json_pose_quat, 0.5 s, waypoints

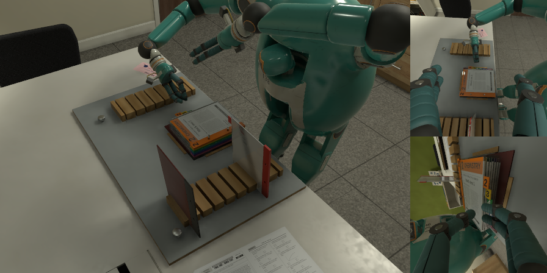R 307 -304 99, -4 87 -49, 0 -49 -87, 10, tips 0 -15 145, 12 13 146, -12 13 146. L 321 -101 387, -9 -71 -70, -99 13 0, 126, tips 0 75 145, 12 -74 147, -12 -74 147. Base. Camera 983 644 947, -47 -57 -67, -77 64 0
{"right": {"position": [0.307, -0.304, 0.099], "rotation": [0.503, -0.864, -0.010, 0.020], "gripper": 0.010, "thumb": [0.000, -0.015, 0.145], "index": [0.012, 0.013, 0.146], "middle": [-0.012, 0.013, 0.146]}, "left": {"position": [0.321, -0.101, 0.387], "rotation": [0.290, 0.609, -0.692, 0.257], "gripper": 0.126, "thumb": [0.000, 0.075, 0.145], "index": [0.012, -0.074, 0.147], "middle": [-0.012, -0.074, 0.147]}, "base": [0.000, 0.000, 0.000]}

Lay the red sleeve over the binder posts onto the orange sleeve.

{"right": {"position": [0.314, -0.253, 0.149], "rotation": [0.518, -0.833, -0.151, -0.120], "gripper": 0.012, "index": [0.012, 0.014, 0.146], "middle": [-0.012, 0.014, 0.146]}}
